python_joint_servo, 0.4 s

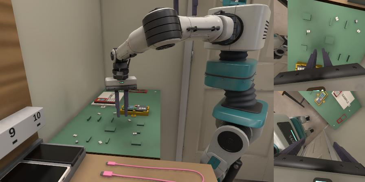R joints 153 7 -106 76 151 -108 0, 313 -27 504, -4 -11 -99, 92 -40 1, 128. L joints 88 82 -106 109 -96 73 -12, 372 426 56, 0 -1 -100, 64 77 -1, 23. Torso joints 388. Base. Camera -126 938 388, 60 -74 -30, -78 -63 0
right.servo_j([2.664, 0.127, -1.842, 1.332, 2.628, -1.881, -0.006])
right.gripper.move(0.128)
left.servo_j([1.530, 1.437, -1.846, 1.910, -1.678, 1.272, -0.207])
left.gripper.move(0.023)
torso.move(0.388)
base.move(0.000, 0.000, 0.000)

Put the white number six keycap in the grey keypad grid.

right.servo_j([2.665, 0.126, -1.841, 1.331, 2.628, -1.882, -0.007])
left.servo_j([1.491, 1.581, -1.809, 1.741, -1.625, 1.257, -1.289])
